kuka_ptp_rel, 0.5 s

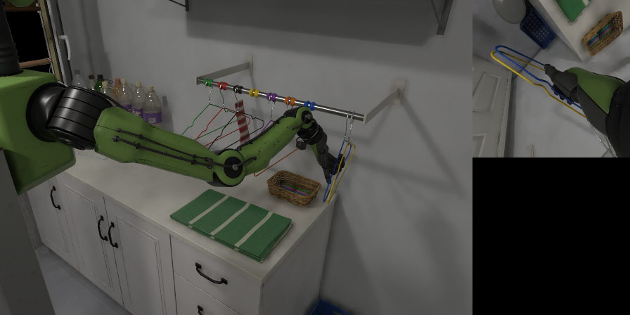R joints 45 40 58 -71 -99, 583 -664 1228, 10 -97 -23, 47 25 -85, 0, tips 64 96 79, 23 57 86, 5 58 90, -12 55 85. Torso joints 929. Base. Camera -416 -718 1733, 82 35 -46, 40 -92 2

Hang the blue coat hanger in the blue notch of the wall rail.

PTP_REL {A1 1.96, A2 -0.23, A3 1.56, A4 -4.30, A5 0.77}
